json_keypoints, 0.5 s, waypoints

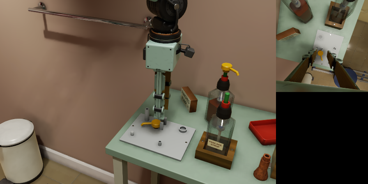R 623 682 94, 1 0 -100, 12 -99 0, 49. Camera 872 -13 600, -37 77 -52, 90 43 0
{"arm": {"points": [622.3, 681.5, 213.7, 619.0, 716.0, 93.7, 627.2, 647.0, 93.7]}}

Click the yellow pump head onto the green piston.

{"arm": {"points": [596.0, 685.1, 188.2, 590.8, 719.4, 68.2, 601.6, 650.8, 68.3]}}
